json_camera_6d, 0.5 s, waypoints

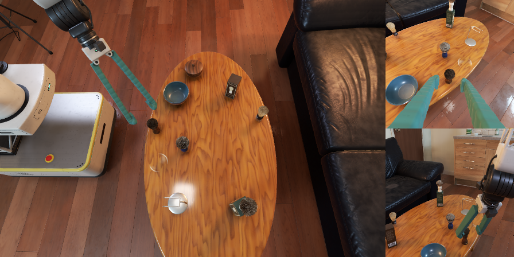R -220 -73 837, 39 70 60, -75 62 -23, 80. Camera 1314, -5 -39 -92
{"arm": {"position": [-0.220, -0.073, 0.837], "rotation": [0.528, 0.363, -0.768, -0.753, 0.618, -0.225], "gripper": 0.080}}

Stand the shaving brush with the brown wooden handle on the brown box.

{"arm": {"position": [-0.192, -0.028, 0.878], "rotation": [0.529, 0.365, -0.766, -0.752, 0.620, -0.224], "gripper": 0.079}}
